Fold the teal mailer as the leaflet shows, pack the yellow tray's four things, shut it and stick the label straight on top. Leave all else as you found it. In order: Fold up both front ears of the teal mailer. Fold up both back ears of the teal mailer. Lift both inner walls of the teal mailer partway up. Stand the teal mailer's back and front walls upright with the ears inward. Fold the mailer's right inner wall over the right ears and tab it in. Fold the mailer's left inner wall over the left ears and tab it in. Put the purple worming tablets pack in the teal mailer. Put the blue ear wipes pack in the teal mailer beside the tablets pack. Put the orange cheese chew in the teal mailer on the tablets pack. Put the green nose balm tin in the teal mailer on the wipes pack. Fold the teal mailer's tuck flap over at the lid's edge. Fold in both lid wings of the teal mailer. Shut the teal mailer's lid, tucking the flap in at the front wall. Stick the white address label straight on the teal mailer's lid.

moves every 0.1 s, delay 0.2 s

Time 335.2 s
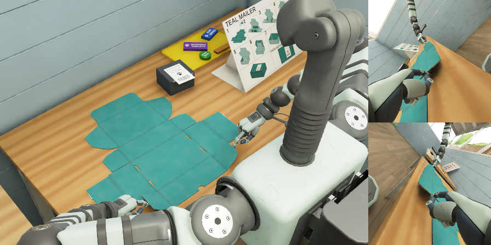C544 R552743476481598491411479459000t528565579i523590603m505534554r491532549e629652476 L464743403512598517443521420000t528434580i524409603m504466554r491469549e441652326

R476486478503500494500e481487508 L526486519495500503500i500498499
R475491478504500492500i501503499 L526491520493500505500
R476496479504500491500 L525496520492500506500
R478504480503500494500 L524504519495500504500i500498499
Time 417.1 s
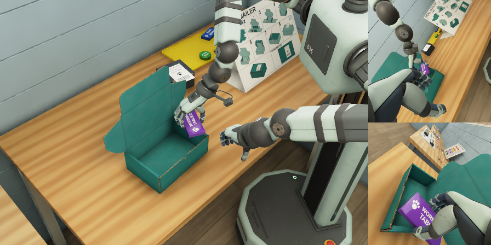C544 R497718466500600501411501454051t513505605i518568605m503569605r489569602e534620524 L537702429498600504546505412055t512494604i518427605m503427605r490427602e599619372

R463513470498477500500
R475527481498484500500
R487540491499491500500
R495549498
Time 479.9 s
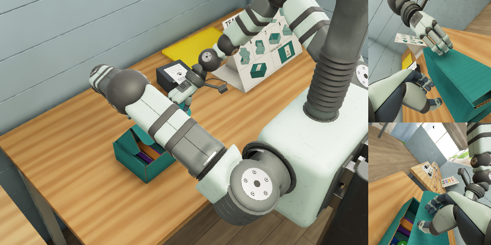C544 R494702465480597485422476442028t513519604i518559605m504560605r489562602e566610485 L463703469494600492437490423028t512481604i517440605m503440605r490440602e475621396

hold
Rr500499500
hold
L501499499
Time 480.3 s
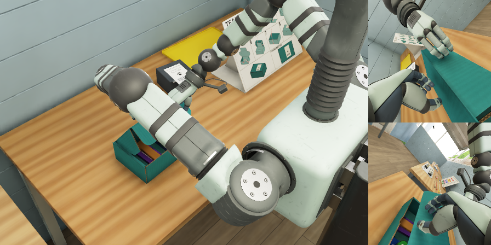C544 R494702465481597485422476442028t513519604i518559605m504560605r489560602e566610485 L464703469494600493437491423028t512481604i517440605m503440605r490440602e475621396

L503500497
L507503494501499500500
R502506498 L510506492
R505518495 L510508491
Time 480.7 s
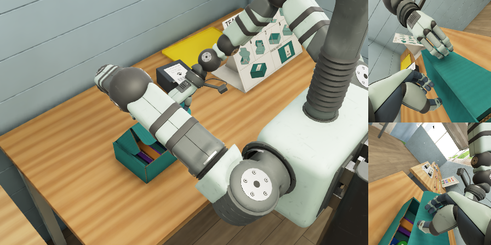C544 R494702465481597485422476442028t513519604i518559605m504560605r489560602e566610485 L465704468494600493437491423028t512481604i517440605m503440605r490440602e475620395

R507525494 L510509491
R506524496500499500500 L508509492
R503521497 L506507493
R501520499500500500500 L506507494i501499501e496504497
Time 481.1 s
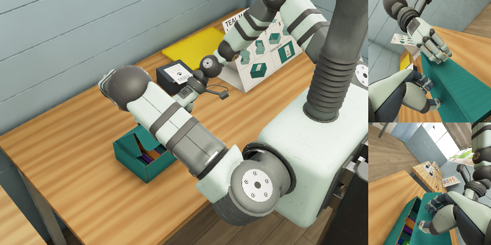C544 R496710463481597485422476442028t513519604i518559605m504560605r490560602e564616487 L469707465494600494438492422028t512481604i517441605m503440605r490440602e475618394

R500515500 L504505495e496505498
Rr500501500 L503503497
Li501500500
R500499499
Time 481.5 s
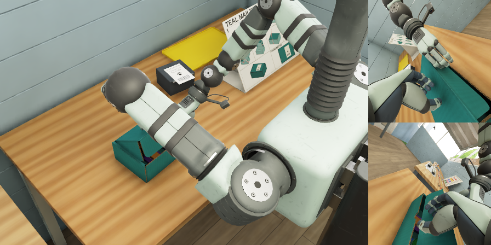C544 R496717463481597485423476442028t513519604i518559605m504560605r490559602e562621488 L471710463494600494438491422028t512481604i518440606m503440605r490440602e474619393

hold
Rr499502500
R499502501500499500500 L501501498500499500500
R498504502 L502503498
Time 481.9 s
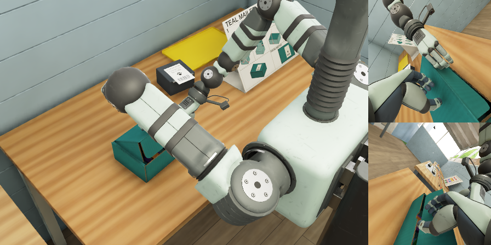C544 R496718463481597485423476441028t513519604i518559605m504560605r490559602e562621488 L471710463494600494438492422028t512481604i518441605m503440605r490440602e474619393

R498505503500499500500r499503501 L502504498500498500500
R498504502500498500500 L502504498
R499502501 Li500499500
L502501498
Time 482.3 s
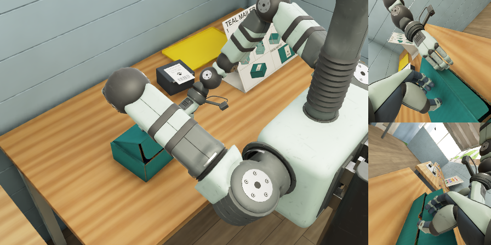C544 R496720464481597485424476440028t513519604i518559605m504560605r490560602e561623488 L471711463494600494440492421027t512481604i518441605m503440605r490440602e474619393

Rr498502500 Li500498500
hold
R499500500 L502502498500499500500
R500504499 L504506496500497500500
R500508499 L505510495499497500500i501498501
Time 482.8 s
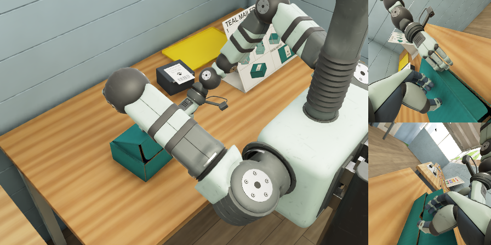C544 R496720464481597485424476439028t513519604i518559605m504560605r489560602e561624488 L471712463494600494440492420027t512481604i517441605m503440605r490440602e474619393

R500510499 L506511494499498500500
R504507499 L506513494i502497501
R515496499r499503501 L506517494
R525486503 L507520493
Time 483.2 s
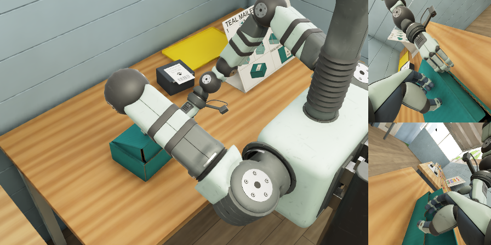C544 R497724464481597485424476439028t513519604i518559605m504560605r489560602e560627489 L473715462495600494443492418027t512481604i517441605m503440605r490440602e473620393

R530483516r500501500e526484510 L506519495
R529483528r501499500e530488512 L505516497
R528484533r501498499 L503513498i500499500
R528484534 L502512498
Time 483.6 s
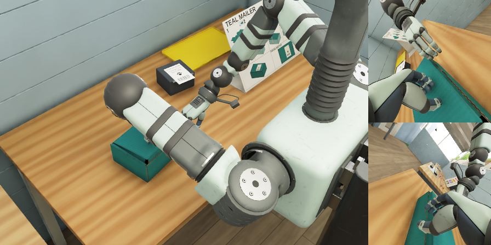C544 R510717472481597485424476440028t513519604i518559605m504560605r489562602e570620492 L475724460495600493443491418028t512481604i519440606m503440605r490440602e473624395

R527484534 L500510499
R523485529 L500508499i499499500
R514492516
L499503498500500500500
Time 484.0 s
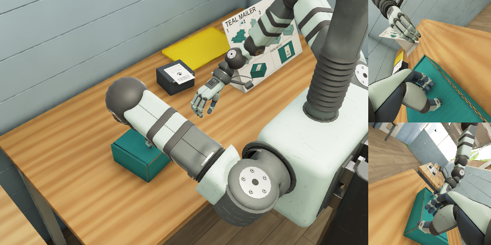C544 R520712485481597485424476439028t513519604i518559605m504560605r489560602e582616495 L476727460495600493443492418027t512481604i518441605m503441605r490440602e473627396

R499500500
hold
Lm500498501
L499503498i499497501
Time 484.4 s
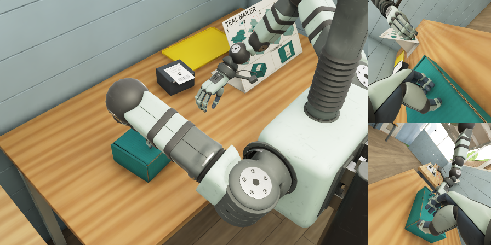C544 R521711486481597485424476439028t513519604i518559605m504560605r489560602e583616495 L476727460495600494442492419027t512481604i518441605m503441605r490440602e472627396

R499499498
hold
Li500496501m500497501
hold
Lm500497502
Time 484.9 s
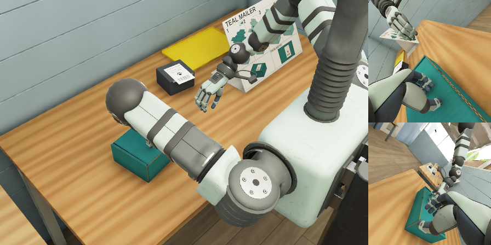C544 R521711486481597485424476439028t513519604i518559605m504560605r489560602e583615495 L476727460496600494442492419027t512481604i518441605m503441605r490440602e472627396

R500500500500501500500t500499500i500501500m500501500r500501500 Lt500501500i500495501m500496502r500499500
R498500509500510505500t500498500i500502500m500502500r500502500 L499499498t500504501i500491501m500492502r500495500
R495500522500522512500 L499493498t500504500i500490500
R495499530500529517500 L499487499m499492501
R495499531501531518500 L500483499i500500499m500498500
R494499531501532518500 L495483486501500499500i500504500m500502499
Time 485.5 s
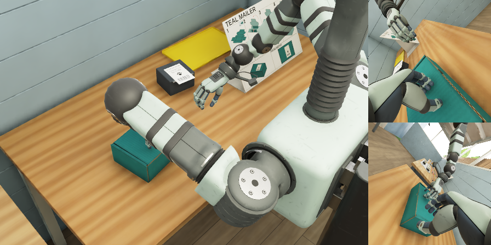C544 R518711492467594490416466457031t513517604i518561605m504561605r489562602e591620499 L475725460495600493443492419038t512484605i518433606m503434607r490436602e473625395

R492499532501533519500 L486484469503500498500
R490500534501534519500 L479485457505499497500m500503499
R489502536501534518500 L478486455505499496500
R490504538501531517500 L480486456505500496500
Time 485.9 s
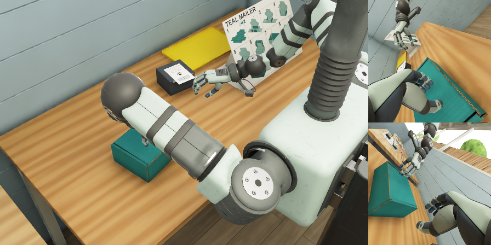C544 R514711510441579516420440502032t513517604i518561605m504562605r489562602e600634503 L471718449497600497443496418036t512485604i518436606m503435606r490435602e469618385

R490505538501527515500 L481486457505500497500
R489507541501525514500 L480486457504500497500
R487509545501525514500 L480486457504500496500e492497458
R490509535501518510500 L487490469503500497500e494500469
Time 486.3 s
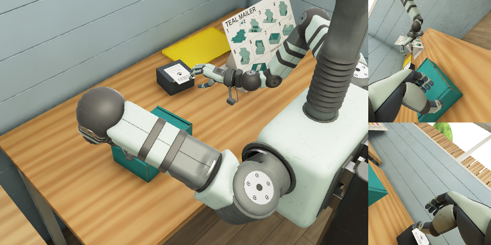C544 R511712525437567540440426529032t513517604i518561605m504562605r489562602e595651503 L463713433502600504443504418036t512485604i518436606m503436605r490435602e464613367

R495506518500508505500 L495496486
R499503506
hold
hold
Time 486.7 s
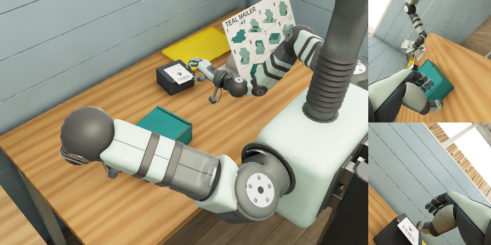C544 R508715538439559553456419539032t513517604i518561605m504562605r489562602e590659501 L458710423505600508444509418036t512485604i518436606m503436605r490436602e462613358

hold
hold
hold
L500499499
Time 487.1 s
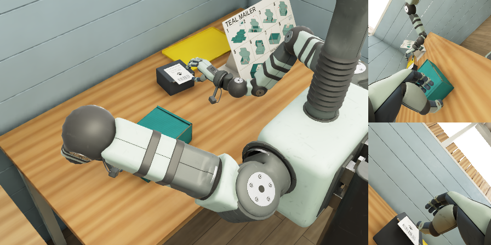C544 R508716538439559553456419539032t513517604i518561605m504562605r489562602e589659501 L459709423505600507443509418036t512485604i518436606m503436605r490436602e462613359

L499499499
hold
hold
R501512502502500501500 L501500499
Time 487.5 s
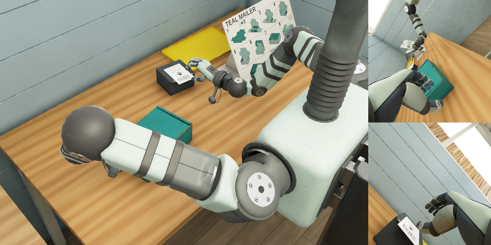C544 R507716538439559553456419539032t513517604i518561605m504562605r489562602e589659501 L458709423505600507443509418036t512485604i518436606m503436605r490436602e462613358

R501526504503500502500
R500533505503500503500
R499530507503500503500
R495520511502500502500
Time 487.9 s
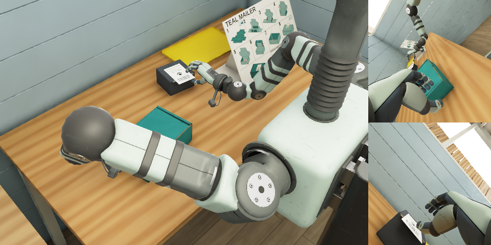C544 R507723540438556554457417537032t513517604i518561605m504562605r489562602e586669498 L458710423505600507444509418036t512485604i518436606m503436605r490436602e462613359

R491509516501501501500
R491503515
R494501510
R497499505
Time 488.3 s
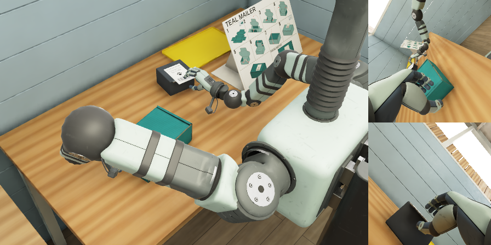C544 R504730546436553556460415534032t513517604i518561605m504562605r489562602e582677493 L458710423505600507443509418036t512485604i518436606m503436605r490436602e462613359

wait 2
R501499499
hold
R500500500
R499500502
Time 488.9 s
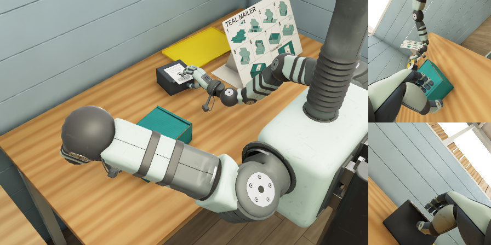C544 R503730548436553556460415535032t513517604i518561605m504562605r489562602e581678493 L458710423505600507443509418036t512485604i518436606m503436605r490436602e462613359

R499499502
hold
hold
hold
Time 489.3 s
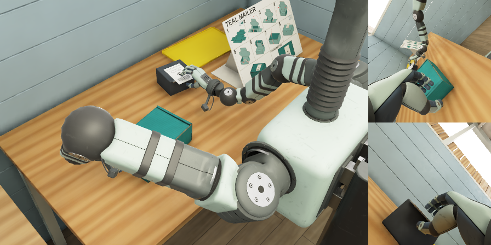C544 R502730549436553556460415535032t513517604i518561605m504562605r489562602e581678492 L458710423505600507443509418036t512485604i518436606m503436605r490436602e462613359

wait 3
R501498499500499501500
hold
R501499499500500500500
hold
Rt500504500i500497500m500496500r500497500
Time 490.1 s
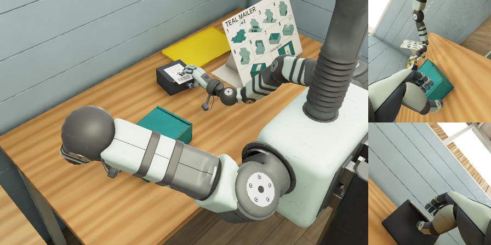C544 R502730549436553555460415534032t513517604i518561605m504562605r489562602e581679492 L458710423505600507443509418036t512485604i518436606m503436605r490436602e462613359

Rt500505500i500495500m500495500r500496500
Rt500505500i500495500m500495500r500496500
Rt500505500i500495500m500495500r500496500
Rt500504500i500495500m500495500r500496500
Rt500504500i500495500m500495500r500496500
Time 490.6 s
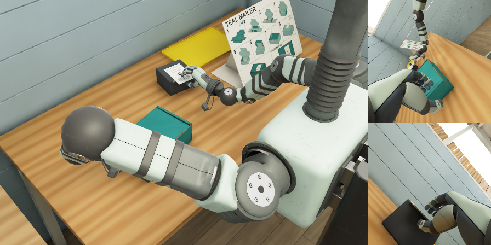C544 R502730549436553555460415534022t513522604i518557605m504557605r489558602e581679492 L458710423505600507443509418036t512485604i518436606m503436605r490436602e462613359

Rt500504500i500495500m500495500r500496500
Rt500504500i500495500m500495500r500496500
Rt500504500i500495500m500495500r500496500
Rt500504500i500494500m500494500r500496500
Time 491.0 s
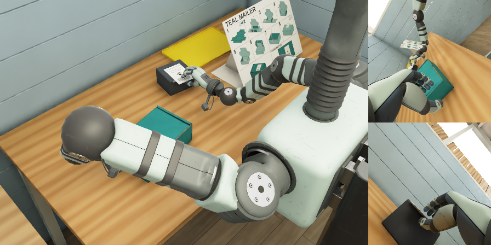C544 R502730549436553555460415534012t513526604i518551605m504551605r489553602e581679492 L458710423505600507443509418036t512485604i518436606m503436605r490436602e462613359

Rt500505500i500494500m500494500r500496500
Rt500505500i500495500m500495500r500496500
Rt500506500i500498499m500499499r500496500
Rt500504498i500496498m500497498r500494500
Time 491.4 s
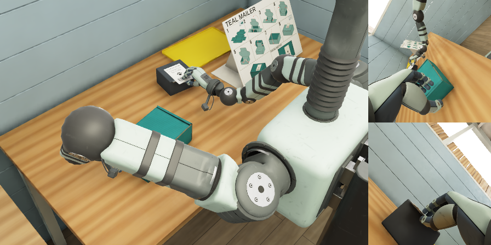C544 R502730549436553555460415534003t513530605i518545606m503546606r489549602e581678492 L458710423505600507443509418036t512485604i518436606m503436605r490436602e462613359

Rt501508497i499494498m500496498r500492500
Rt501512495i499492497m500494497r500493500
R502499497m500495498 L498501508
R504496495r501497499 L494503523499500501500
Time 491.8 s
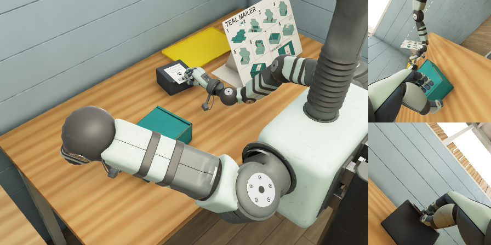C544 R502730549435552556460415534000t513531605i517543606m503544606r489542603e581678492 L458710423505600507443509418036t512485604i518436606m503436605r490436602e462613359

R505495492500500500500r501496498 L492506534498501502500
R507492489 L492506537498502502500
R510488487502500502500 L492505535498501502500
R511486485503499503500t501512496i500494498e507498503 L491505535498501502500
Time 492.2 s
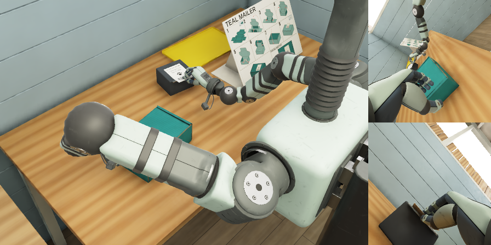C544 R503729547436552556460415534000t513532604i517542605m503543605r489541603e582675494 L455712434504600505442506418036t512485604i518436606m503436605r490436602e462618369

R511479481503499504500e509493506 L490506536498501502500
R514468478504500505500e513486509 L490506537498501502500
R509462474503495504500t500510497e520481511 L493504528498501502500
R498464469501485501500e527478511 L497501512
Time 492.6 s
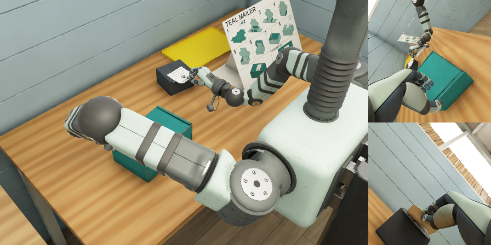C544 R509719539433546558465411530000t513534604i518542605m503543605r489538601e586671497 L450715452501600501441501419036t512485604i518436606m503436605r490436602e464628382

R490468464499478499500e527477510 L500499501
R487473461499478498500e521479507
R485479458500481499500e508485504
R483487457500487501500e495495501
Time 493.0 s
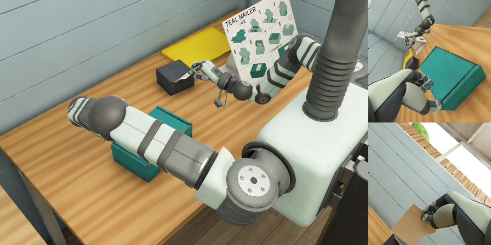C544 R506706525421547540458412521000t513534604i518542605m503543605r489538601e597662502 L449715455500600500440500420036t512485604i518436606m503436605r490435602e465630385

R483495454501492503500e487510497
R483500452502497505500e488527492
R483502450502500506500e488538487
R483503449502501506500e486544482
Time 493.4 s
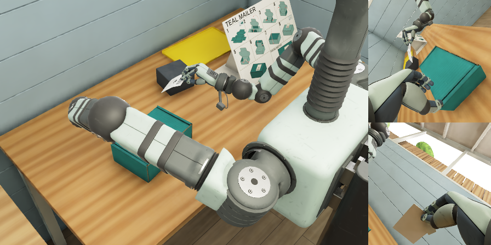C544 R498703505415544530459410514000t513534604i518542605m503543605r489538601e594665500 L448715455500600500440500420036t512485604i518436606m503436605r490435602e465630385

R483503450502502507500e485546477
R483503450503502507500e485547472
R482504450503502507500e485546467
R483504451503502507500e486544462
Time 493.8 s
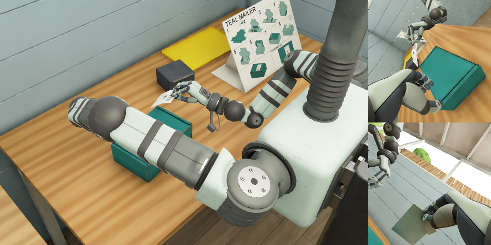C544 R490705484412534533468406512000t513534604i518542605m503543605r489538601e589684491 L449715455500600500440500420036t512485604i518436606m503436605r490435602e465630385

R486504461502501505500e490534466
R491503477e494519479
R496502490e497508490
hold
